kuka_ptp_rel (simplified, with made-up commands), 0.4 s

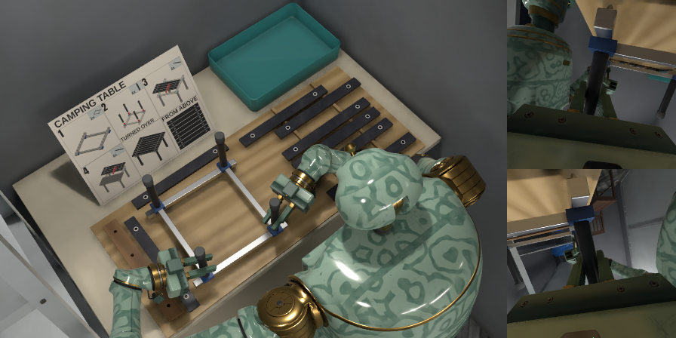R joints 32 25 -48 111 -102 67 103, 340 60 132, -21 94 -26, -98 -22 1, 21. L joints 74 73 -99 96 -46 88 38, 351 252 132, -29 -92 -26, 96 -29 -1, 21. Torso joints 326. Base. Camera -181 475 1557, 41 -29 -86, -62 -79 -3

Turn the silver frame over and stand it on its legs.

R: PTP_REL {A1 0.74, A2 1.00, A3 -0.62, A4 2.43, A5 -3.01, A6 -1.73, A7 -1.60}
R: GRIP(0.5)
L: PTP_REL {A1 -0.33, A2 1.70, A3 1.39, A4 2.30, A5 0.13, A6 -3.18, A7 -3.65}
L: GRIP(0.0)
